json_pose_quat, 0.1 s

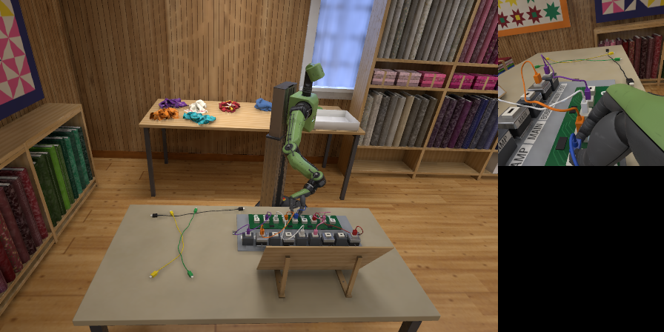R 330 -821 898, 24 -62 -75, -91 -42 6, 3, tips 14 33 124, 16 57 125, 7 45 63, -10 43 56. Base. Camera 651 -2012 1801, -39 79 -47, 88 47 6
{"arm": {"position": [0.330, -0.821, 0.898], "rotation": [0.216, 0.793, -0.494, 0.284], "gripper": 0.003, "thumb": [0.014, 0.033, 0.124], "index": [0.016, 0.057, 0.125], "middle": [0.007, 0.045, 0.063], "ring": [-0.010, 0.043, 0.056]}, "base": [0.000, 0.000, 0.000]}

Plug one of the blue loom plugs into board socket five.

{"arm": {"position": [0.331, -0.823, 0.894], "rotation": [0.210, 0.796, -0.492, 0.284], "gripper": 0.000, "thumb": [0.016, 0.050, 0.118], "index": [0.019, 0.038, 0.118], "ring": [-0.010, 0.042, 0.056]}}
